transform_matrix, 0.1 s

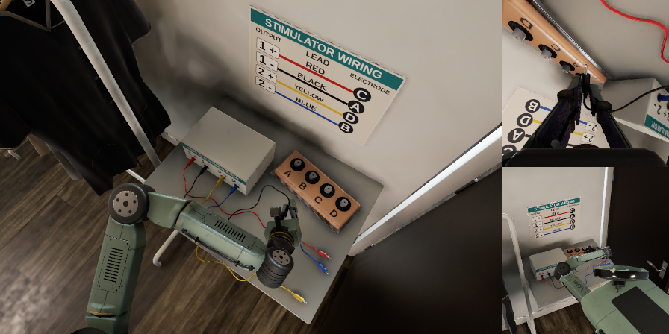R 761 -242 119, 79 11 -60, -41 83 -38, 11. Base. Camera 441 -267 1020, 39 19 -90, 44 -90 0
matrix: -0.457 -0.406 0.792 0.761 -0.541 0.833 0.115 -0.242 -0.706 -0.376 -0.600 0.119; gripper: 0.011
base: 0.000 0.000 0.000

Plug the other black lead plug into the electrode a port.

matrix: -0.417 -0.270 0.868 0.787 -0.443 0.894 0.065 -0.222 -0.793 -0.358 -0.493 0.122; gripper: 0.000
